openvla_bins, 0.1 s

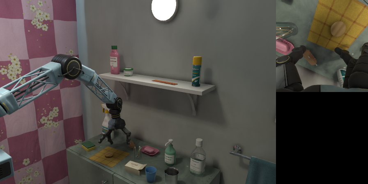R -131 339 1575, 9 96 25, -97 3 22, 95, tips 0 -65 176, 30 125 156, 0 53 178, -30 125 157. Camera 805, -1 -97 -25

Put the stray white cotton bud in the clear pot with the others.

133 128 131 127 117 123 128 128 131 129 128 128 128 128 125 124 128 128 128
